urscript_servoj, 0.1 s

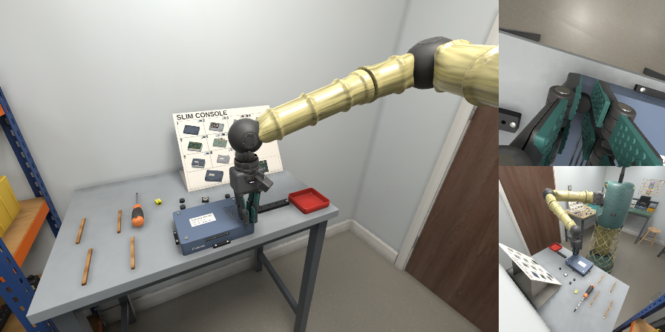R joints 101 57 62 112 91 71 -102, 661 -293 61, -4 1 -100, 42 91 -1, 13. Torso joints 665. Base. Camera 329 110 472, 57 -70 -44, -77 -63 1
servoj([1.7601, 0.9961, 1.0817, 1.9626, 1.5859, 1.2435, -1.7741])
rq_move(226)
set_torso([0.665])
set_base([0.000, 0.000, 0.0000])

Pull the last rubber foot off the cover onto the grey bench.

servoj([1.7537, 0.9932, 1.0885, 1.9359, 1.6381, 1.2525, -1.8122])
rq_move(255)
set_base([0.000, 0.000, -0.0001])
